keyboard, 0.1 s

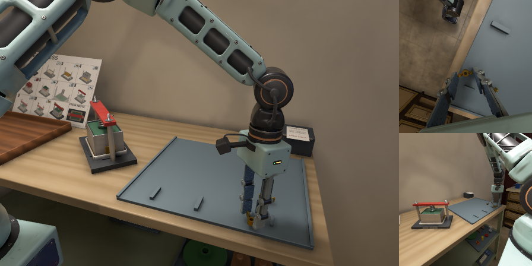R 136 386 456, 1 100 0, -38 0 93, 40. Base. Camera 440, 2 40 92, 100 -5 0

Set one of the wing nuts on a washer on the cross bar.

> a15 r12 w11 q2 x10
